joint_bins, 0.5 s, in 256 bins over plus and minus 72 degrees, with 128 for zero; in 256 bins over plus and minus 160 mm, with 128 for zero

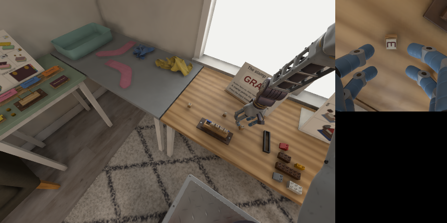R joints -10 53 104 0 23 -111, 775 98 50, 0 0 -100, -52 85 0, 44, tips 18 -30 146, 18 30 146, -18 29 146, -18 -30 147. Torso joints 491. Base. Camera 228 231 691, 47 32 -82, 57 -82 0

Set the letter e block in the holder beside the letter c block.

128 133 127 128 124 128 36 128 140 128 128 117 128 128 115 128 128 141 128 128 128 128 128
